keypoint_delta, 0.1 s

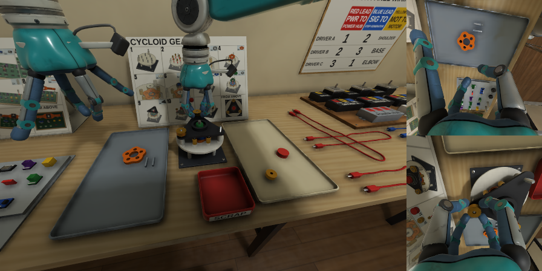R -17 187 353, 0 100 1, -63 1 -78, 29, tips 0 -21 124, 21 0 123, 0 21 123, -21 0 123. L -215 125 231, 0 100 -1, 88 0 -47, 22, tips 0 18 123, 92 0 112, 0 -18 123, -91 0 113. Base. Head -10 38. Camera 285, 0 62 79, 100 0 0

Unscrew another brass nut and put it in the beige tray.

R500500500518499482481499518t500500500i500500500m500499500r500500500 L500500500504500498496500502i504500496m500501500r496500496 B500500500
